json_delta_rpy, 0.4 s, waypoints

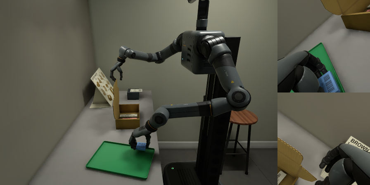R 595 -199 1090, -20 13 -97, 98 -2 -20, 29, tips 17 24 123, 26 69 125, 6 70 124, -15 70 121. L 455 329 868, 1 -4 -100, -97 24 -2, 46, tips 17 -9 123, 26 -72 125, 6 -73 124, -15 -72 121. Base. Camera 490 1115 1462, -4 -94 -35, -100 5 -2

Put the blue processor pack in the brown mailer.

{"right": {"position": {"x": -0.3, "y": 0.2, "z": -0.3}, "grip": 0.31, "thumb": {"thumb_x": -0.8, "thumb_y": 0.3, "thumb_z": -0.5}, "index": {"index_x": 0.4, "index_y": 0.9, "index_z": 0.2}, "middle": {"middle_x": 0.0, "middle_y": 0.1, "middle_z": -0.2}, "ring": {"ring_x": -0.3, "ring_y": -0.2, "ring_z": 0.0}}, "left": {"position": {"x": 7.6, "y": -21.7, "z": 31.6}, "rotation": {"roll": 0.1, "pitch": 0.5, "yaw": -8.7}, "grip": 0.33, "thumb": {"thumb_x": 1.0, "thumb_y": -15.2, "thumb_z": -0.9}, "index": {"index_x": -1.0, "index_y": 9.0, "index_z": -1.8}, "middle": {"middle_x": 0.0, "middle_y": 4.8, "middle_z": -1.1}, "ring": {"ring_x": -0.3, "ring_y": 1.2, "ring_z": 0.1}}, "base": {"forward": 0.1, "left": 0.0, "turn_left": 0.0}}
